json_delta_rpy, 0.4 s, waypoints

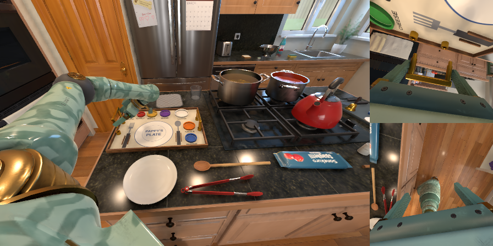R 413 -293 248, 0 -1 -100, -34 -94 1, 110. L 364 646 98, -58 58 -57, -70 -71 -2, 103. Base. Head 37 39. Camera 123 52 504, 62 47 -63, 60 -80 0

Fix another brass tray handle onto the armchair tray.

{"right": {"position": {"x": -0.3, "y": -0.2, "z": 0.0}}, "left": {"position": {"x": -2.4, "y": 25.8, "z": -10.0}, "rotation": {"roll": 1.9, "pitch": 3.5, "yaw": -3.7}, "grip": 0.84}, "base": {"forward": 0.1, "left": 0.0, "turn_left": 0.0}}
